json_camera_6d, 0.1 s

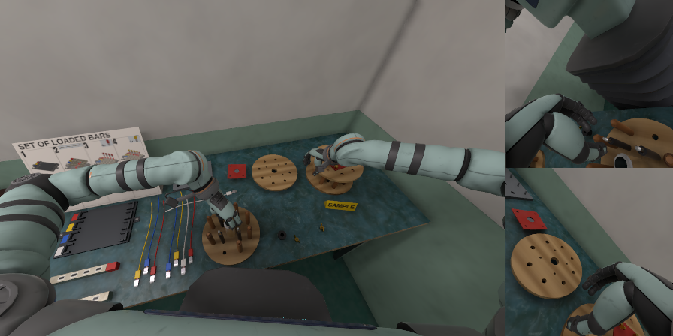R 225 0 645, 0 65 76, -29 -73 62, 42, tips 13 12 105, 20 66 105, 6 67 106. L -75 156 493, 0 63 78, -85 -40 33, 26, tips 12 -20 105, 20 -59 105, 5 -59 105. Base. Head 3 49. Camera 663, 0 -65 -76
{"right": {"position": [0.225, 0.000, 0.645], "rotation": [-0.958, 0.221, -0.185, -0.288, -0.729, 0.622], "gripper": 0.042, "thumb": [0.013, 0.012, 0.105], "index": [0.020, 0.066, 0.105], "middle": [0.006, 0.067, 0.106]}, "left": {"position": [-0.075, 0.156, 0.493], "rotation": [-0.519, 0.664, -0.539, -0.855, -0.401, 0.330], "gripper": 0.026, "thumb": [0.012, -0.020, 0.105], "index": [0.020, -0.059, 0.105], "middle": [0.005, -0.059, 0.105]}, "base": [0.000, 0.000, 0.000], "head": [0.052, 0.848]}

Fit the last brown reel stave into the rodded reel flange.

{"right": {"position": [0.224, -0.001, 0.644], "rotation": [-0.958, 0.222, -0.183, -0.288, -0.728, 0.622], "gripper": 0.043, "thumb": [0.013, 0.011, 0.105], "index": [0.020, 0.067, 0.105], "middle": [0.006, 0.067, 0.106]}, "left": {"position": [-0.118, 0.124, 0.520], "rotation": [-0.263, 0.747, -0.611, -0.965, -0.206, 0.165], "gripper": 0.026, "thumb": [0.013, -0.019, 0.105], "index": [0.020, -0.059, 0.105], "middle": [0.005, -0.058, 0.105]}, "base": [0.000, 0.000, 0.000], "head": [0.051, 0.848]}
